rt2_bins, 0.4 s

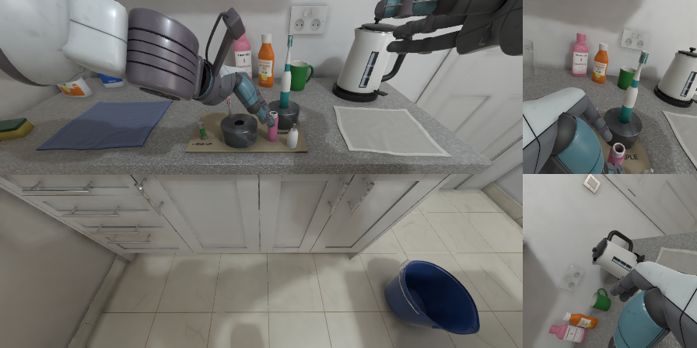R 649 -216 263, 65 74 -17, 67 -66 -33, 119, tips 21 -14 152, 30 130 154, 6 130 155. L 672 -1 88, 13 -65 -75, -98 -18 -1, 23, tips 21 -28 153, 22 -88 155, 9 -55 93. Base. Camera 261 2 307, 68 2 -73, 2 -100 0

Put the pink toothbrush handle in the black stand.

0 128 128 128 128 128 128 0 128 128 128 128 128 128 128 128 128 130 120 117 128 128 128 206 128 128 128 128 128 128 128 128 128 128 128 128
